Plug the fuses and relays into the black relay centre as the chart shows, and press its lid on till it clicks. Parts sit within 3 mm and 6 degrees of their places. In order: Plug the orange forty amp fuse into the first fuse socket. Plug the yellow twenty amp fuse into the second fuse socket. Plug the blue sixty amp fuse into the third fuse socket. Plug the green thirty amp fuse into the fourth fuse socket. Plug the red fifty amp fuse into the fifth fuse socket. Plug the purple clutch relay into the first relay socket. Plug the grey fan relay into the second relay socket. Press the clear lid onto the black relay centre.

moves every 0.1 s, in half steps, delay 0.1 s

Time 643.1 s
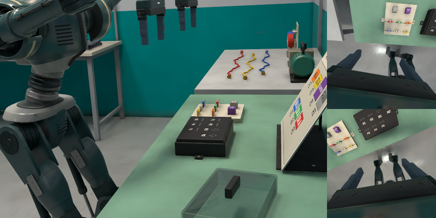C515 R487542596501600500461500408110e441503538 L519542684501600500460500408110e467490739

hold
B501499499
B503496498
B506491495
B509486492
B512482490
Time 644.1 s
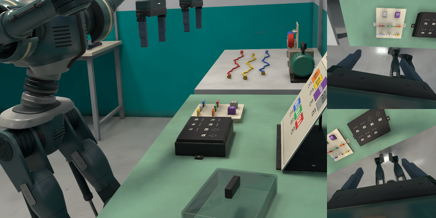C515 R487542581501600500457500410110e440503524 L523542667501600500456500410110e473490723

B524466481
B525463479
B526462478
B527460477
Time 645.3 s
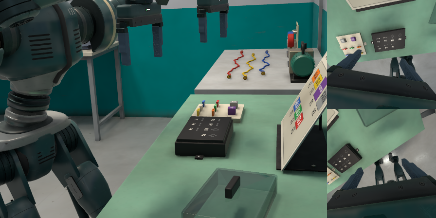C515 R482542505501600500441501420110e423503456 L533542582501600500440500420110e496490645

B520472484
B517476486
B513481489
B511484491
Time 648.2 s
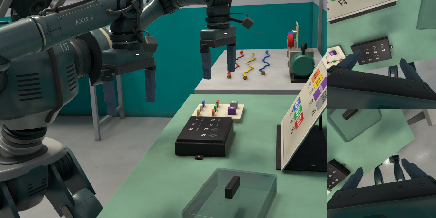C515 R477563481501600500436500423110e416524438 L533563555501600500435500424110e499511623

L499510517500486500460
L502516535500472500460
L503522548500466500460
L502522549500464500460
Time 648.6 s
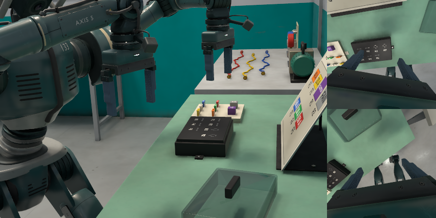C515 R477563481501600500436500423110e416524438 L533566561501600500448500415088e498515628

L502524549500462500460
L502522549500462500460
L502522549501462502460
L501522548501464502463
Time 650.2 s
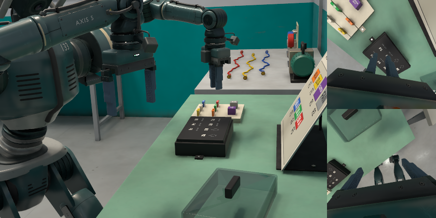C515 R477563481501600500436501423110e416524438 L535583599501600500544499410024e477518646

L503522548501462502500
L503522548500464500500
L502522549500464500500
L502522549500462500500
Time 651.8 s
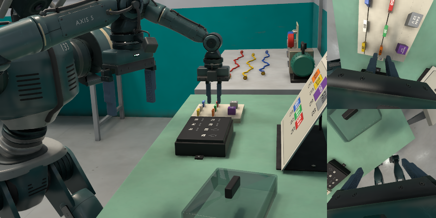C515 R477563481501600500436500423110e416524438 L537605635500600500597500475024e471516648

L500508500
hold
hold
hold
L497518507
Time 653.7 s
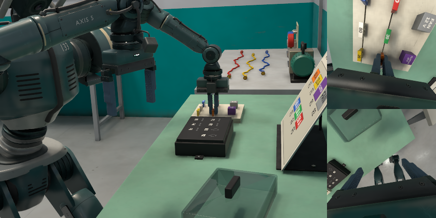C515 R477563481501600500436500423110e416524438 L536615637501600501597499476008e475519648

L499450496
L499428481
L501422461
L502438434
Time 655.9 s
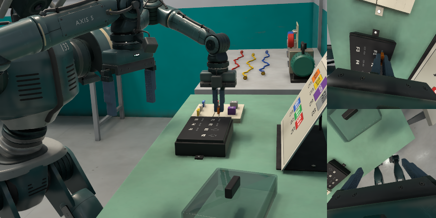C515 R477563481501600500436500423110e416524438 L537601595501600500597499475008e485520643

L498512497
L500510500
L504510499
L508508497
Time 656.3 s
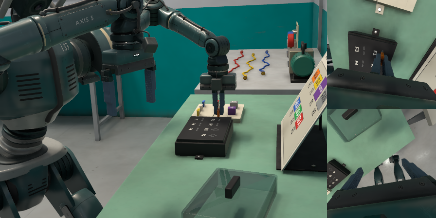C515 R477563481501600500436500423110e416524438 L537603594501600500597499476008e486521643

L506508498
L502510499
L500514500
L500518500
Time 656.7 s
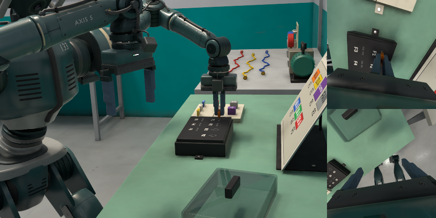C515 R477563481501600500436501423110e416524438 L537604594500600500597500476008e487523642

L502518499
L502516499
L502520499
L502524499
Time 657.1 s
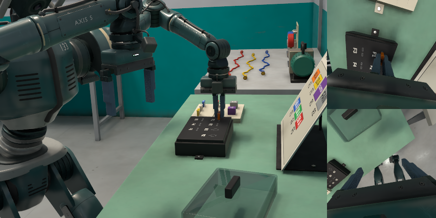C515 R476563481501600500436501423110e416524438 L537605594501600500597499476008e487523642

L502528499
L502526499
L502528499
L502534499
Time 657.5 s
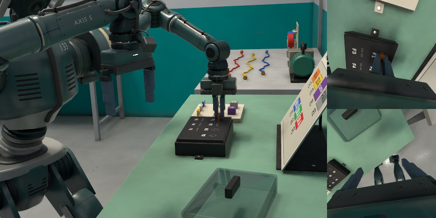C515 R476563481501600500436501423110e416524438 L537606594501600500597499476008e487523642

L502538499
L503504501
hold
hold
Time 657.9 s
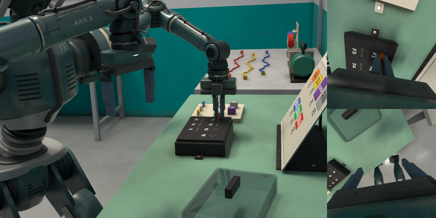C515 R477564481500600500436500423110e416524438 L537606594500600500597500476008e487523642

hold
hold
hold
L500502500500500500500
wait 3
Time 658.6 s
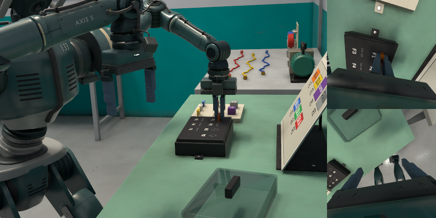C515 R477563481501600500436500423110e416524438 L537606594500600500597500476008e487523642

L500500500
hold
hold
hold
L500500500500500500510
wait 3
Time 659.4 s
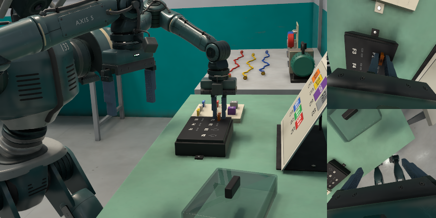C515 R477563481501600500436500423110e416524438 L537606594500600500597500476018e487523642

L500498500500500500506
L499480506
L497456514
L487454542
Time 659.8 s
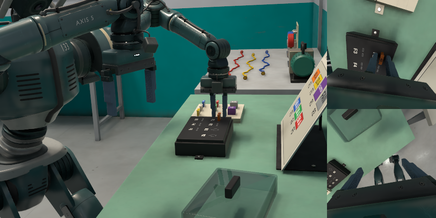C515 R477563481501600500436500423110e416524438 L537604595500600500597500476024e486522642

L476470576
L470488599
L469496605
L471500604
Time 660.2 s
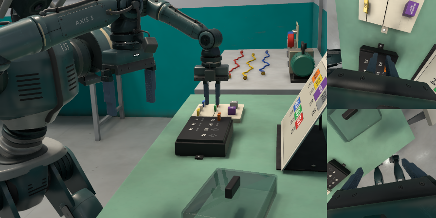C515 R477563481501600500436501423110e416524438 L532598611501600500597499476024e475513645

L471502604
L469506598
L470514592
L479528569
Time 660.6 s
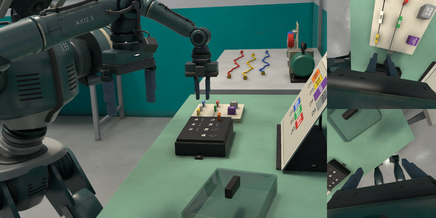C515 R477563481501600500436501423110e416524438 L525599632501600500597499476024e462509647

L488540547
L494538523
L497530509
L498516501
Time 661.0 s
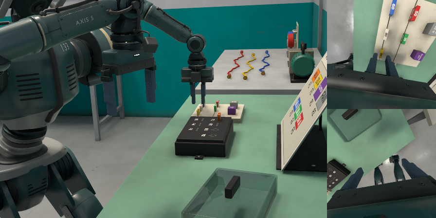C515 R477563481501600500436501423110e416524438 L523606640500600500597500476024e460511649

L500506500
hold
hold
hold
L500518500
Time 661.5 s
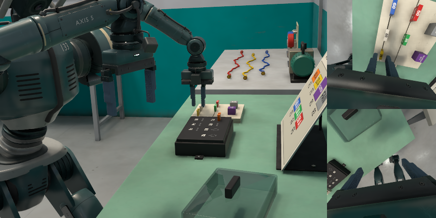C515 R477563481501600500436500423110e416524438 L523608641501600500597500476024e461511649

L499536498
L499538498
L500528500
L500516500
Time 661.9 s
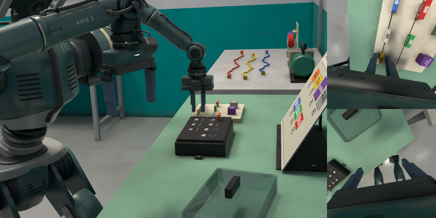C515 R477563481501600500436500423110e416524438 L523614640500600500597500476024e464513649

hold
hold
L500498500500500500476
hold
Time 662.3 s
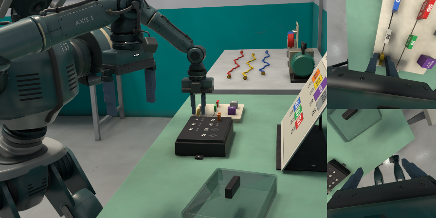C515 R477563481501600500436500423110e416524438 L523615640501600500597500476024e465514650

L500500500
hold
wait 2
L500496500
L500476500
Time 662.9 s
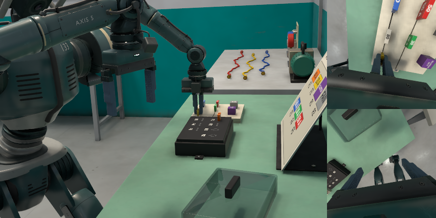C515 R477563481501600500436500423110e416524438 L523615640501600500597500476008e465514650

L502448499
L503422491
L504410478
L509422448
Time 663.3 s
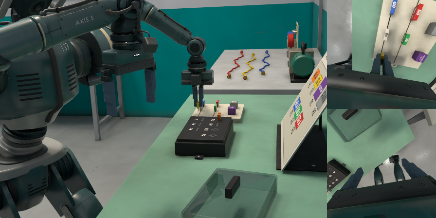C515 R477563481501600500436500423110e416524438 L523603639501600501597499476008e459509648

L514448421
L518474404
L519492398
L520500393
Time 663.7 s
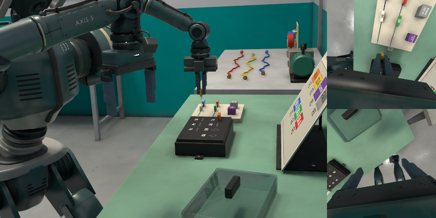C515 R477563481501600500436500423110e416524438 L526593625500600501597500476008e461506646

L520502393
L520500393
L519502396
L518504401
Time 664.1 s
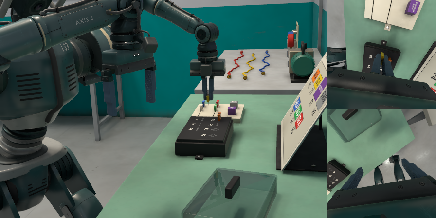C515 R477563481501600500436500423110e416524438 L530593600500600501597500476008e478510642

L517508410
L512522432
L507534457
L504534478
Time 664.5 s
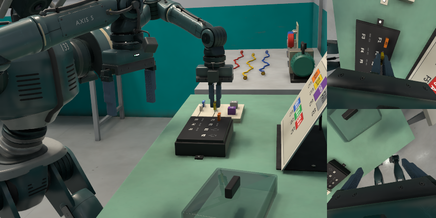C515 R477563481501600500436500423110e416524438 L533595585500600501597500476008e487517639

L503526491
L502514499
hold
hold
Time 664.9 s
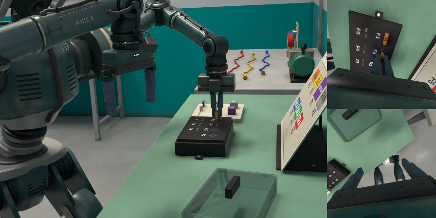C515 R477563481501600500436500423110e416524438 L534601582500600500597500476008e491521638

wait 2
L498502501
L497506499
L497510499
L498512501
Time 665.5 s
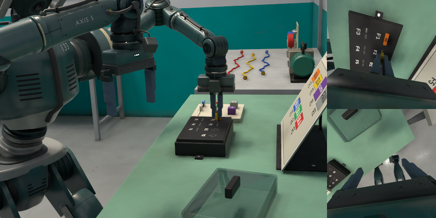C515 R477563481501600500436500423110e416524438 L534602582500600500597500476008e491521638

L500512500
L504510499
L508508497
L506510498
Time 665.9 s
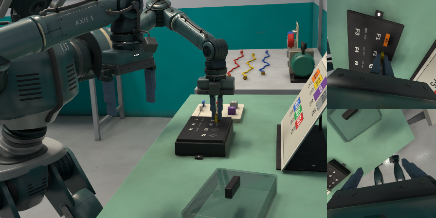C515 R477563481501600500436501423110e416524438 L534604582500600500597500475008e492523638

L500510500
L500512500
L500516500
L500520500
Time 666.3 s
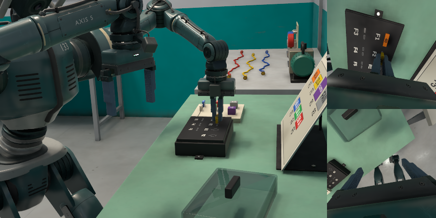C515 R477563481501600500436501423110e416524438 L534604582500600500597500476008e492523638

L500520500
L500524500
L500528500
L500532500
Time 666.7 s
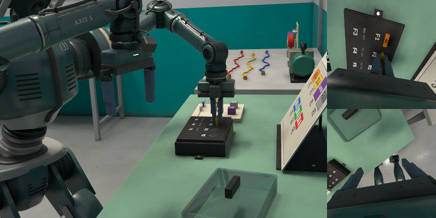C515 R476563481501600500436501423110e416524438 L534606582501600501597499476008e493524638

L500532500
L500532500
L500538500
L504504499
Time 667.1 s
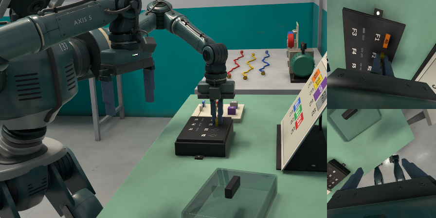C515 R476563481501600500436501423110e416524438 L534607582501600500597499476008e493525638

L503504501
hold
hold
hold
